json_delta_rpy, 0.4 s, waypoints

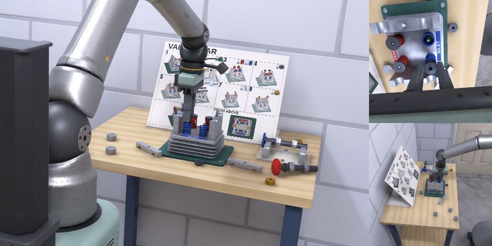R 610 -96 123, 0 0 -100, -100 0 0, 24. Camera -808 -461 545, 92 24 -29, 28 -96 8

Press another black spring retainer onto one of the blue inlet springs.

{"arm": {"position": {"x": -0.4, "y": 0.7, "z": -6.4}, "grip": 0.00}}
